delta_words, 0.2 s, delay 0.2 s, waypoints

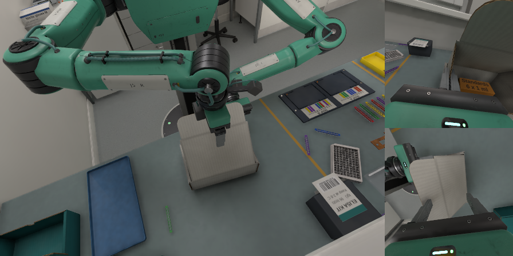R -4 454 312, -1 100 6, 24 6 -97, 88. L 92 579 362, 24 21 -95, -97 -2 -25, 2. Base. Camera 689, -12 81 57, 99 14 0

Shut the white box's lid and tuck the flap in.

R left 5 down 44 away 20 tipaway 4 tipleft 1 close 3 L down 1 tipaway 1 close 2 B500500500
